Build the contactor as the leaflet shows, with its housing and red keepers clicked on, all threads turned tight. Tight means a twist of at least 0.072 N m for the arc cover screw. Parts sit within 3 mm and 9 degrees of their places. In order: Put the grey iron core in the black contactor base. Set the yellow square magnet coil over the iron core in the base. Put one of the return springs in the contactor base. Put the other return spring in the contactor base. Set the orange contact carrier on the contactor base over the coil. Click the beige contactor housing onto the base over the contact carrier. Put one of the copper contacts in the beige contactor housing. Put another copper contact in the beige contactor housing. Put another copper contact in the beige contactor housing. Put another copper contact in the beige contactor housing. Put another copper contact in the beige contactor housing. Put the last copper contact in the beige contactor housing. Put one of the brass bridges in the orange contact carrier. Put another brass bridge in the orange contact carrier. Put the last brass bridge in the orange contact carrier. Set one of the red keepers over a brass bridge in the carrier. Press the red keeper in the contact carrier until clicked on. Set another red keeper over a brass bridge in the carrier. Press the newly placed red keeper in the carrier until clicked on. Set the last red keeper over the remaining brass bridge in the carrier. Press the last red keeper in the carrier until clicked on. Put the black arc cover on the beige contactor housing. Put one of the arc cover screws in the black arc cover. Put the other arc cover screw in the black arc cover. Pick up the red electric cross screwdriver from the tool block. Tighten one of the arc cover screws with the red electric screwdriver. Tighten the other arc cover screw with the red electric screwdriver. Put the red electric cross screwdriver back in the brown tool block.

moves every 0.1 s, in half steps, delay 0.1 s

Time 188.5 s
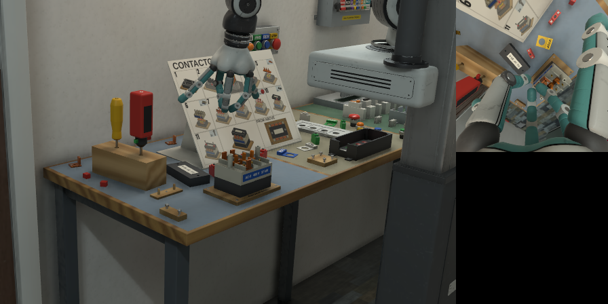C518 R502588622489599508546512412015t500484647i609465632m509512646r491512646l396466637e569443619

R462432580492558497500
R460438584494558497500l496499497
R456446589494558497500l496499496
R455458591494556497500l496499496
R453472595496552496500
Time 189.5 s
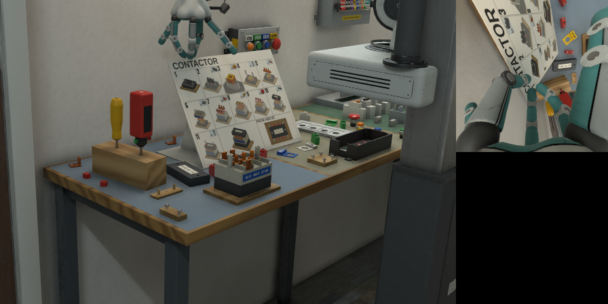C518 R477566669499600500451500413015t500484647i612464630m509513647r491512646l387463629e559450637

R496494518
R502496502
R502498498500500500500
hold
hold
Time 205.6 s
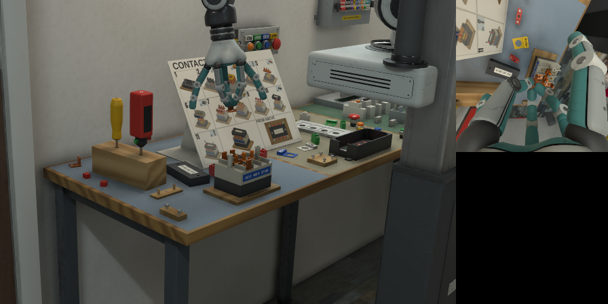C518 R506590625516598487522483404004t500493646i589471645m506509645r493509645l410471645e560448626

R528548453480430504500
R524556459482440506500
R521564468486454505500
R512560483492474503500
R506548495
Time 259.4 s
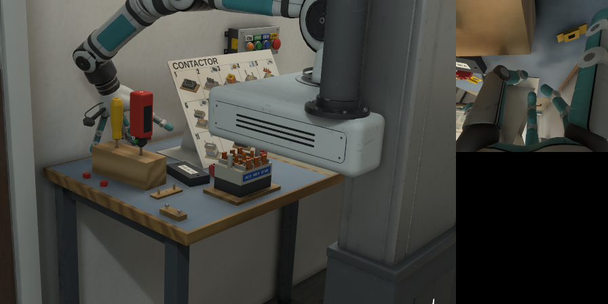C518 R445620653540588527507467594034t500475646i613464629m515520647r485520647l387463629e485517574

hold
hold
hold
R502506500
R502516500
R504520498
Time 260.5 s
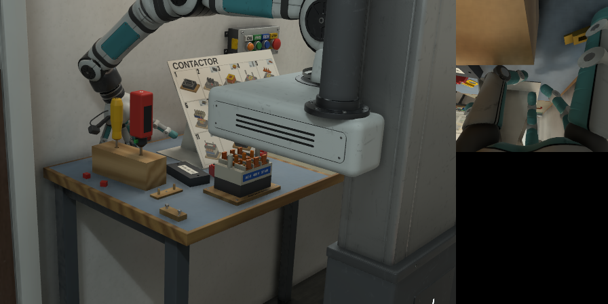C518 R448625654540588528507467594034t500475646i613464629m515520647r485520647l387463629e487518575

R529498505
R528498503
R529498505
R531498505
R531498505
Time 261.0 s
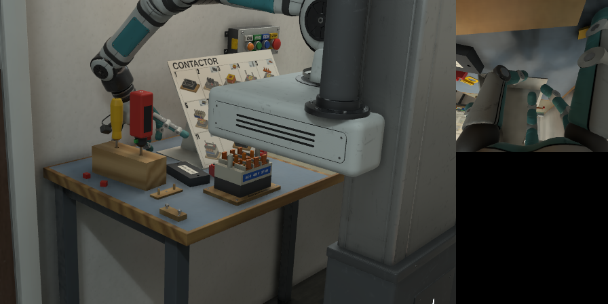C518 R455625656540588528507467594034t500475646i613464629m515520647r485520647l387463629e489514577

R529496505
R528498503
R528498503
R529496505
R529498505
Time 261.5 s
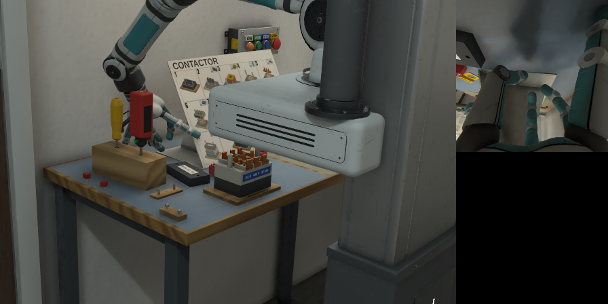C518 R462625657540588527507467594034t500475646i613464629m515520647r485520647l387463629e492509578

R528500503
R526496503
R516486502
R504476500
R500472498
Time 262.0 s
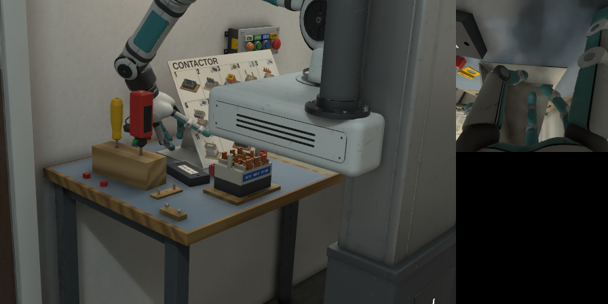C518 R468624659540588528507467594034t500475646i613464629m515520647r485520647l387463629e495505580

R502474500
R504484500
hold
hold
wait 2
R482474502
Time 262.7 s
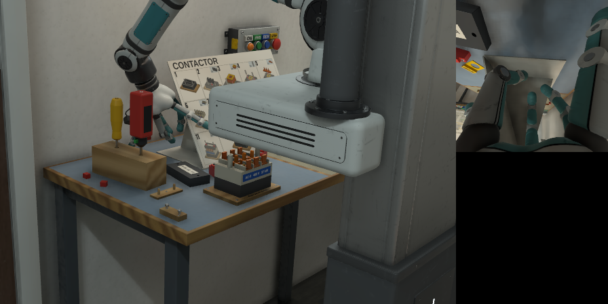C518 R468620658540588527507467594034t500475646i613464629m515520647r485520647l387463629e495502579

R460446502
R442422502500498500500
R435412496496496500500
R430410485488482499500
R435418470480466498500
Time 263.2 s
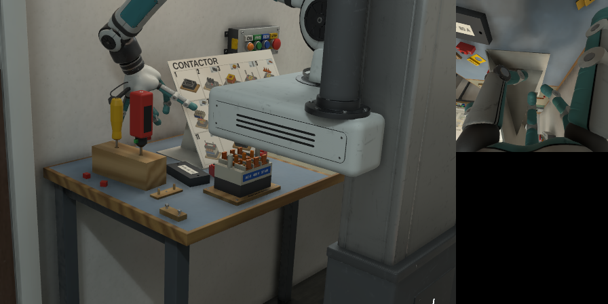C518 R457605659539588527505468595034t500475646i613464629m515520647r485520647l387463629e492500576

R445432455474452497500
R459448446470442497500
R462456443468438499500
R465456447468438499500
R472458459470438501500
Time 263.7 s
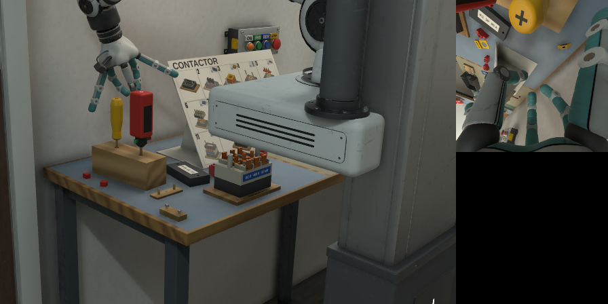C518 R442588647530593521461492592034t500475646i613464629m515520647r485520647l387463629e491489569

R484462475472438503500
R500466504474436503500
R513474527476436504500
R520498544476436506500
R525528552478436506500
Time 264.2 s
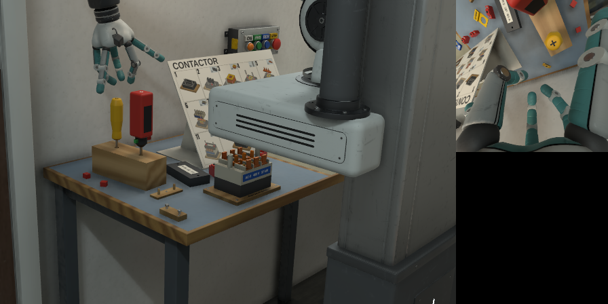C518 R438579643519597512416510554034t500475646i613464629m515520647r485520647l387463629e494483568

R527568550482440506500
R524594544487448507500
R520608540489456507500
R517610534491462507500
R514612525495470507500
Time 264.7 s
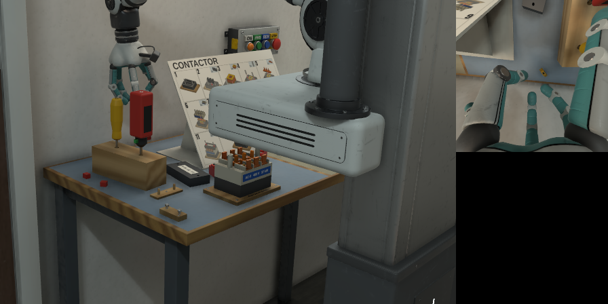C518 R443598656509600503401509504034t500475646i613464629m515520647r485520647l387463629e497499579

R512608517498480504500
R507592507500490502500
R502568502
R502534500
hold
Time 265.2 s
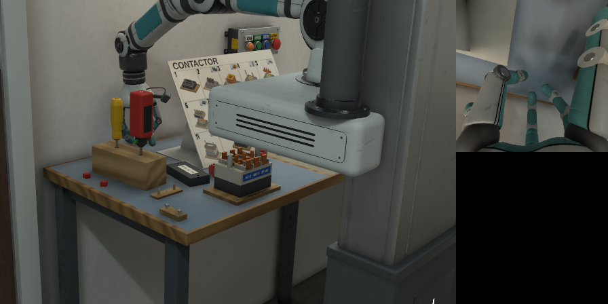C518 R445625660506600501401506487034t500475646i613464629m515520647r485520647l387463629e497521584

hold
R502498498
hold
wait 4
R502496498
hold
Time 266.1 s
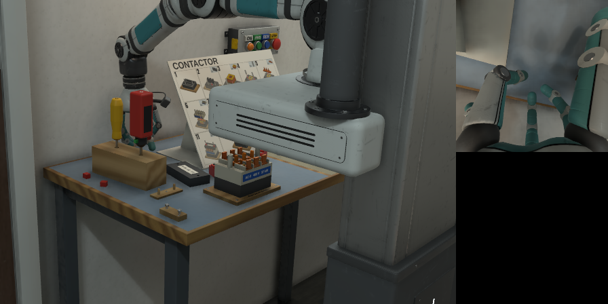C518 R445626660506600501401506487034t500475646i613464629m515520647r485520647l387463629e497522584

hold
R502498498
hold
R502492498
R502464498
R502430498
R504400496500504500500
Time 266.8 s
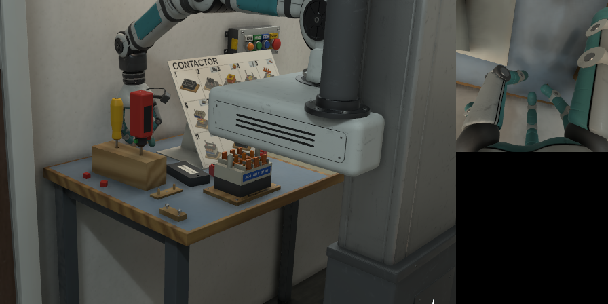C518 R445621660506600501401506487034t500475646i613464629m515520647r485520647l387463629e497519584

R507384491500508498500
R511378487504520498500
R516380480506530495500
R519380472508538495500
R519382470509544493500
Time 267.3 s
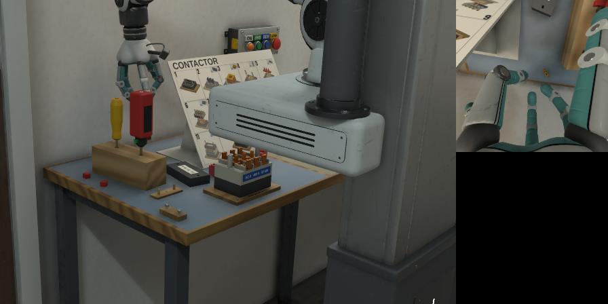C518 R447591656509600504400508505034t500475646i613464629m515520647r485520647l387463629e499494579

R519390470511550493500
R515406472514556495500
R506452481516562494500
R497502490518568494500
R488540497522570496500
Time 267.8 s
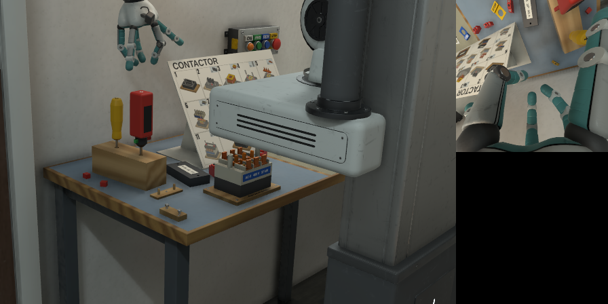C518 R451569650517598510417509555034t500475646i613464629m515520647r485520647l387463629e503476570

R484554502524568498500
R486560501524568500500
R486560503526568501500
R486560503528566501500
R484562502530566501500
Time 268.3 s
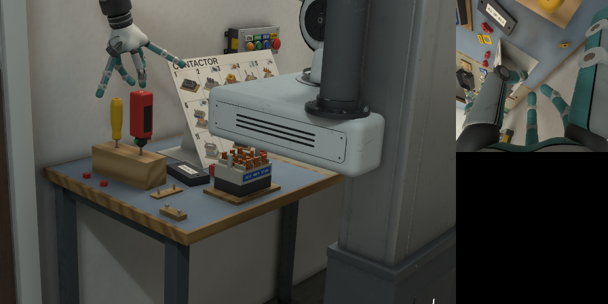C518 R446584651527595518467492594034t500475646i613464629m515520647r485520647l387463629e495486571

R486570501532566503500
R486578501531562505500
R490594501525546506500
R496606500517528504500
R500596500508512501500
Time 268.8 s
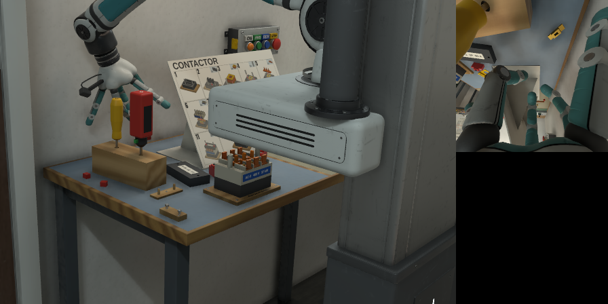C518 R443607652536590524518468593034t500475646i613464629m515520647r485520647l387463629e487504572

R500570500
R502536500500500502500
hold
hold
hold
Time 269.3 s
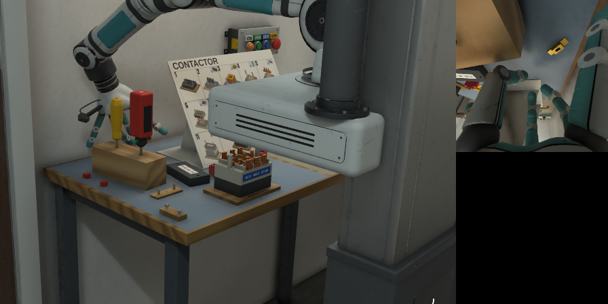C518 R442620652536590525521466592034t500475646i613464629m515520647r485520647l387463629e486516574

hold
R519506508
R536512519
R540514522
R534510519
R521506510
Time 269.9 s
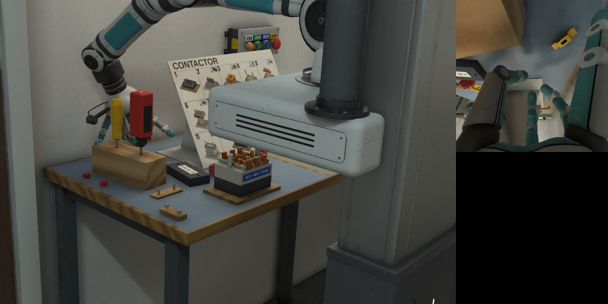C518 R448622655536590525521466592034t500475646i613464629m515520647r485520647l387463629e488516576

hold
hold
R502498498
R502500498
R502508500
R502516500
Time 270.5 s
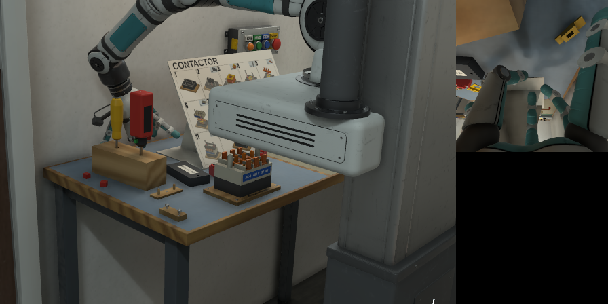C518 R450623656536590525521466592034t500475646i613464629m515520647r485520647l387463629e489516577

R504518500
R506518499
R512510499
R522500498
R526496499i501499499
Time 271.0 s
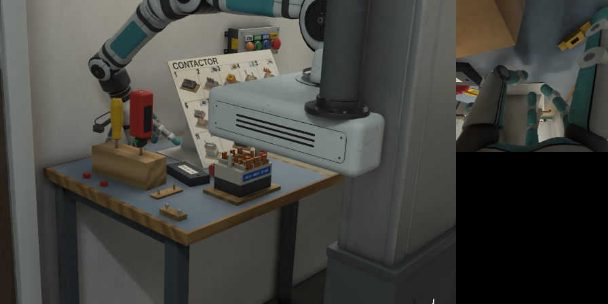C518 R451628656536590525521466592034t500475646i613464629m515520647r485520647l387463629e489519577

R528498499i500499500
R526498499
R526498499i499500501
R528498499
R528498499i501500499
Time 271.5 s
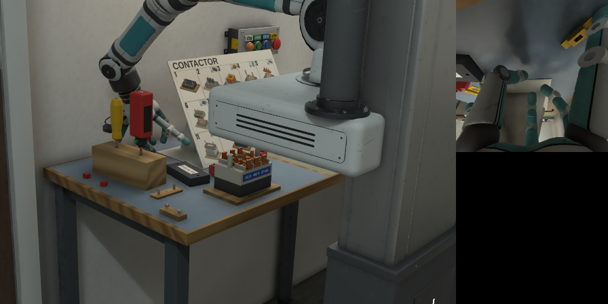C518 R457627656536590525521466592034t500475646i613463628m515520647r485520647l387463629e491513578

R526498499i499501501
R526498499i501500499
R528498499
R526498497i500500499
R514486499i500500499
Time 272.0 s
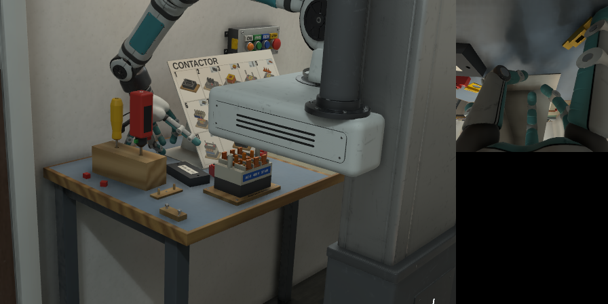C518 R464627656536590525521466592034t500475646i613463629m515520647r485520647l387463629e493508579

R504476500
R502474500i503499497
R504476500
R504484500
hold
